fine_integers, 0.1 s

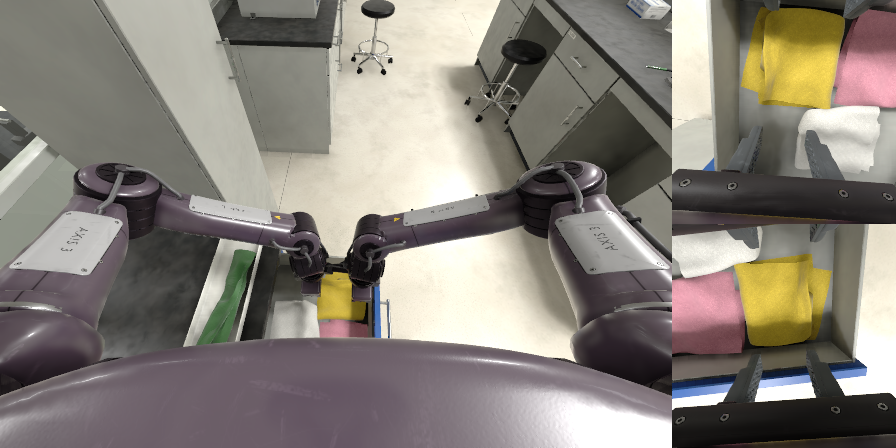R 355 -64 823, 9 0 -100, 99 -4 9, 49. L 372 60 810, 10 -1 -100, -99 4 -10, 47. Base. Head 0 58. Camera 125 0 1531, 53 0 -85, 0 -100 0
35450,-6430,82269,22210,21234,973,4898,37201,6007,80998,-21289,22180,-1140,4728,0,0,0,4,10106

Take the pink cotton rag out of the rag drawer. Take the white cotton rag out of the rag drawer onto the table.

34347,-6222,82915,22240,21302,836,4898,35203,6509,82543,-21372,22267,-974,5028,2,-17,-4,8,10107
